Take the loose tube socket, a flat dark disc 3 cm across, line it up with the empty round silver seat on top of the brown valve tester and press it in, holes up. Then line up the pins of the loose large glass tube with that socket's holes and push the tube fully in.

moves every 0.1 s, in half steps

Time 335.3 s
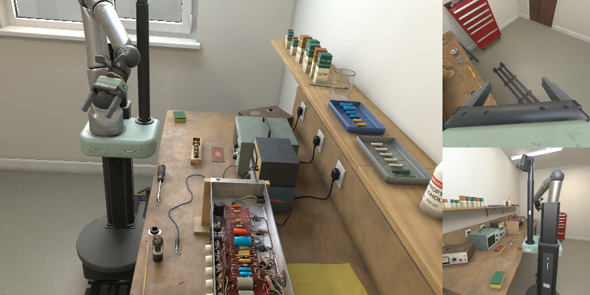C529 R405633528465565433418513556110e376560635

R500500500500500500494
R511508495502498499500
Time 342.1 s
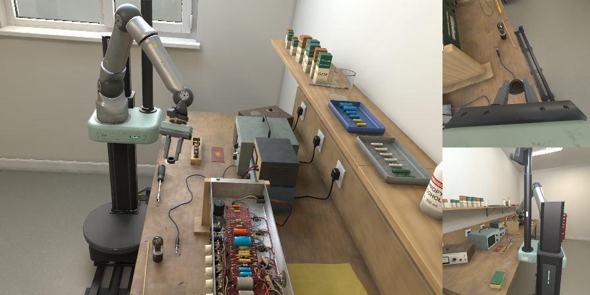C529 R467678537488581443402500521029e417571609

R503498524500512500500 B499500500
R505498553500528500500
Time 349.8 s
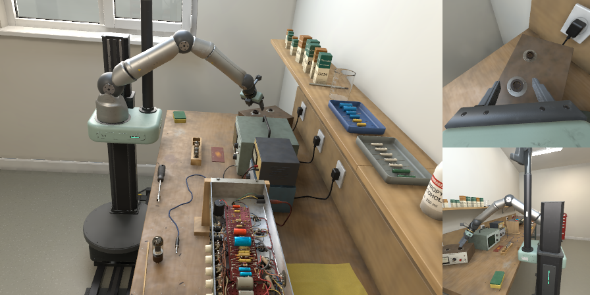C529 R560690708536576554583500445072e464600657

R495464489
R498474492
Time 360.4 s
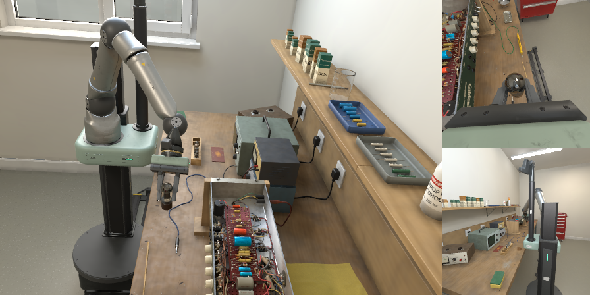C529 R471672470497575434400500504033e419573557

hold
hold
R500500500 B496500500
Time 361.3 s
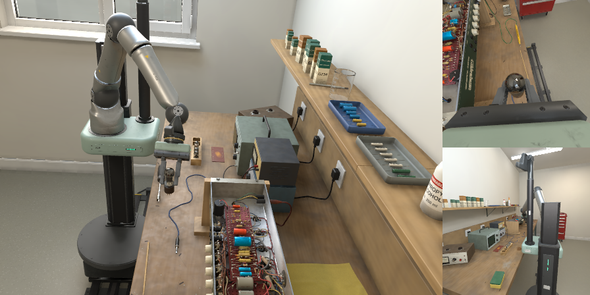C529 R471672491497575434400500504033e418573580

B445500501
B451501501
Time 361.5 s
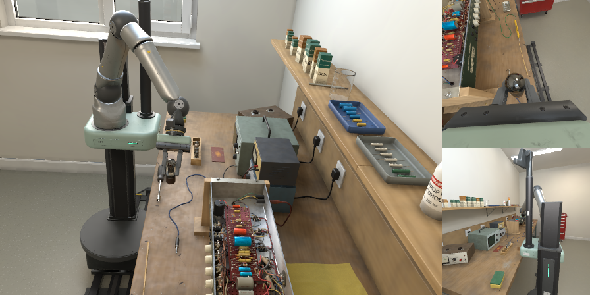C529 R470672507498575434400500504033e417573593

B460501500
B472500500
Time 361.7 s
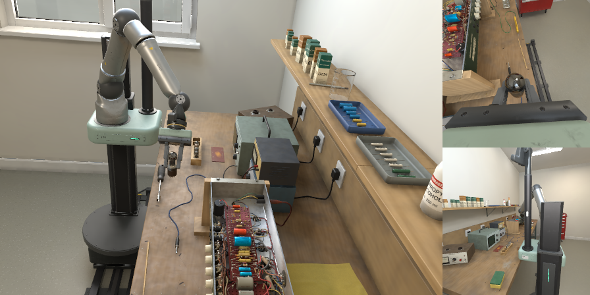C529 R470672517498575434400500504033e417573603

B486500500
hold
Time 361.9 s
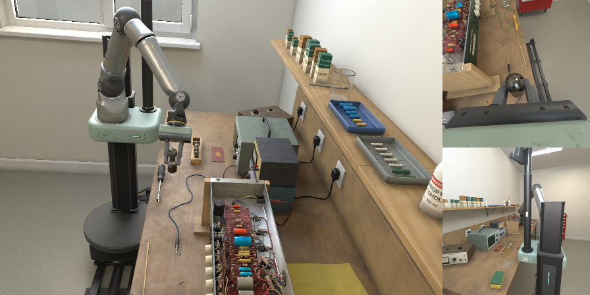C529 R470672521498575434400500504033e417573607

hold
hold
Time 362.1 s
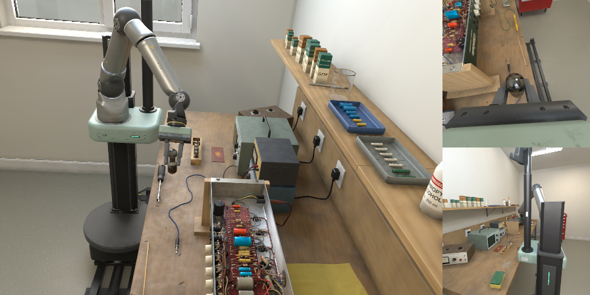C529 R470672520498575434400500504033e417573606

hold
hold
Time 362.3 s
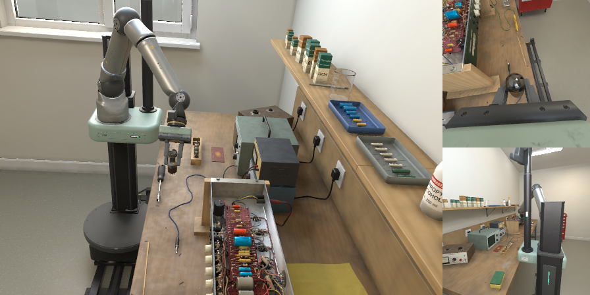C529 R470672520498575434400500504033e417573606

R501500523500510500500
R500500550500524500500
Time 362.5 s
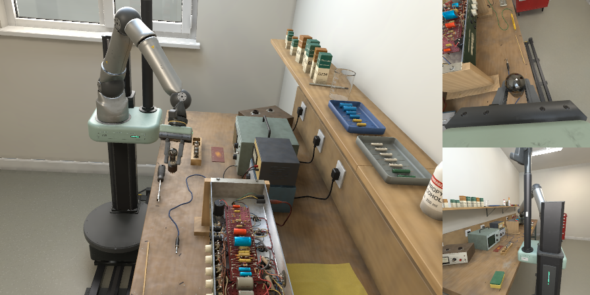C529 R470672523494575434400500509033e417573607

R502498577500536500500
R501500596500546500500
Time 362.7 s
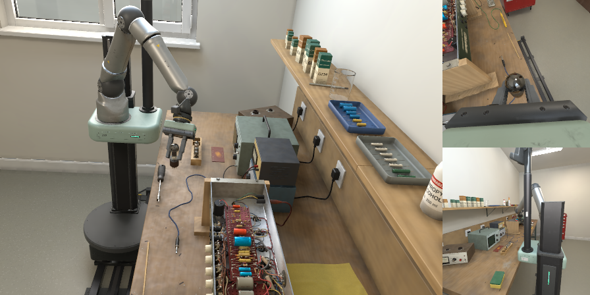C529 R470672533484575436403501524033e419573610

R503500608499550502500
R502500612501552502500
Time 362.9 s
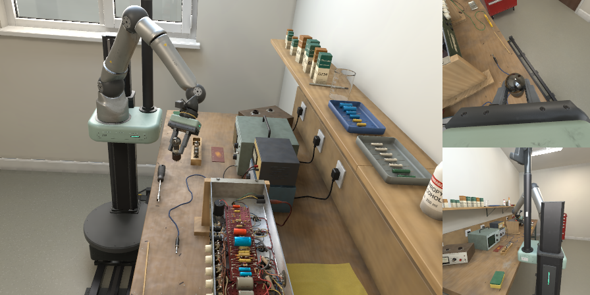C529 R470672545472575440409500543033e423573613

R502500612501554502500
R504500613501554502500
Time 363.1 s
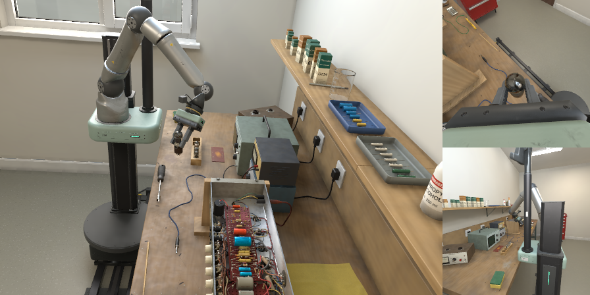C529 R470672558460575447420500560033e426573616

R505500615501552502500
R503500616500552500500
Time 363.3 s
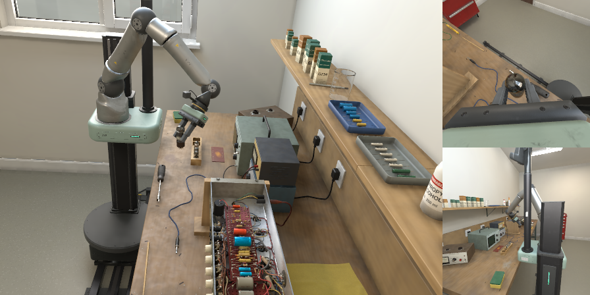C529 R470672570450574455433500575033e430574618

R505500615500554500500
R507500615501554502500
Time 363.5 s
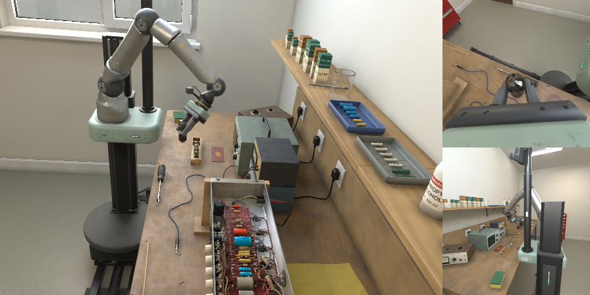C529 R471672583442574466450501587033e433575620

R507502617502552501500
R508502619502552501500
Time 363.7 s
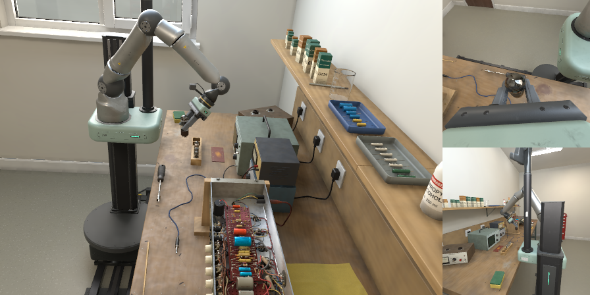C529 R472672596437574478468500595033e436576622

R512500617501554502500
R518500616501556502500
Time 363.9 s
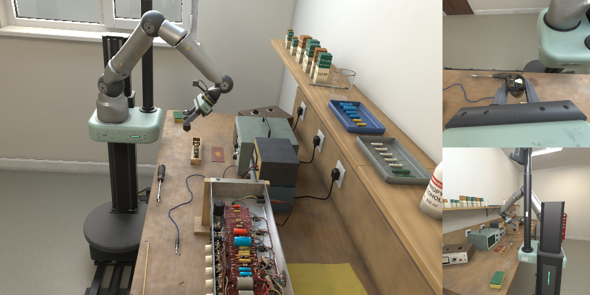C529 R473672609433574491488501599033e438577624

R523500614502556499500
R528500615502556499500
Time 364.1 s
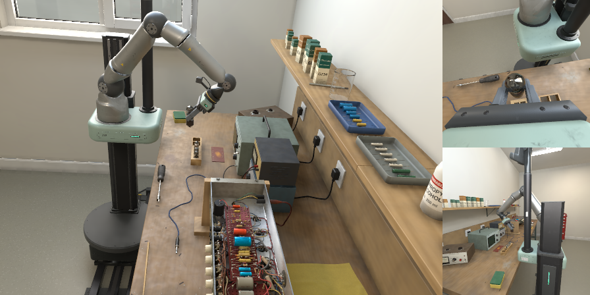C529 R476672622433574506509500600033e440578625

R536500614502558501500
R543502610502560501500
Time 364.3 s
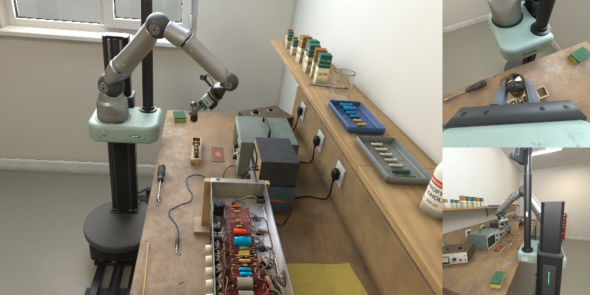C529 R480672634435573521531500595033e442579627

R549502609502560499500
R557500606500560500500
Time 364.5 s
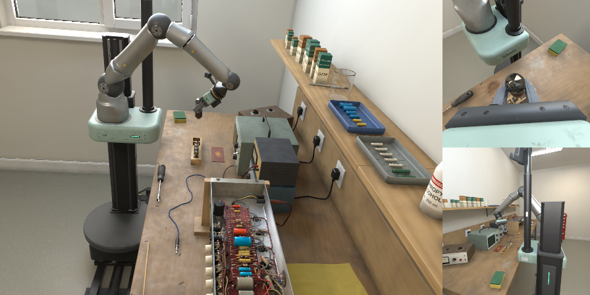C529 R485672646441573535551500586033e444580628

R564500602502560499500
R568502597502560499500
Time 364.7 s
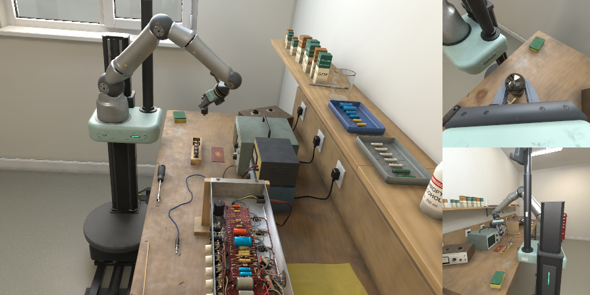C529 R492673658450573547569501572033e445581630

R575502592502560499500
R582502588502560499500
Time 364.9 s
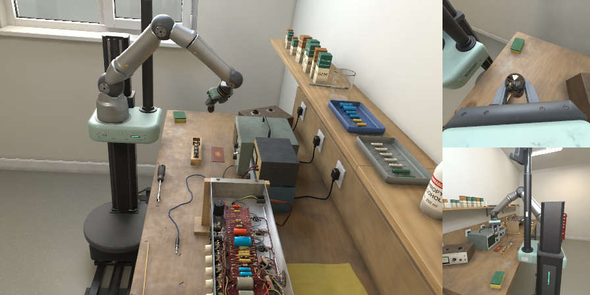C529 R501673668461572557583501555033e446582632

R587502583502560499500
R592502577501560498500
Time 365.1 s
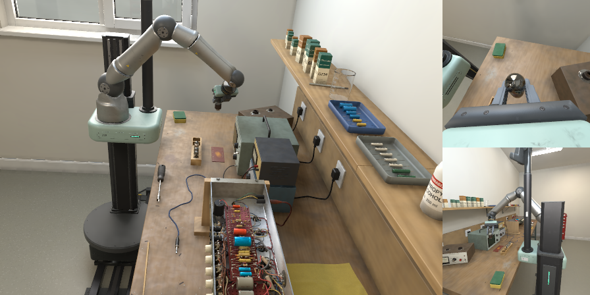C529 R510673677475572564594501535033e448582633

R596502572501560498500e513506530
R598500569502558499500
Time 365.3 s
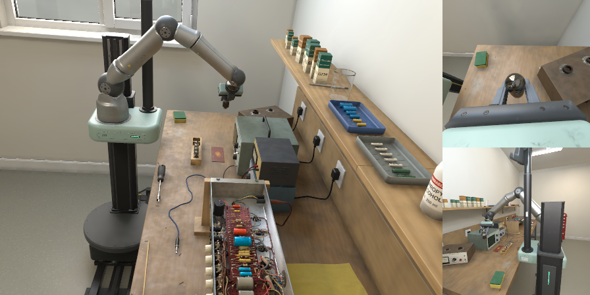C529 R520673685490572569599501514033e449583637

R599502567502558499500
R600502564501558498500
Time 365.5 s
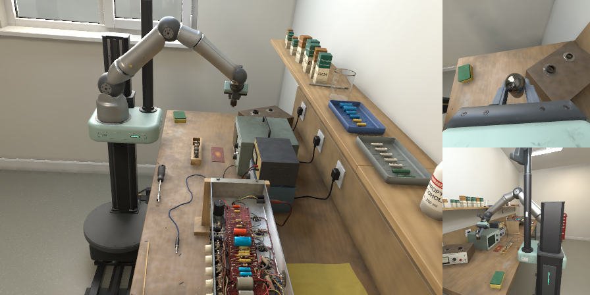C529 R531674692504572570600501493033e451584640

R600502562501558498500
R597502561501558498500
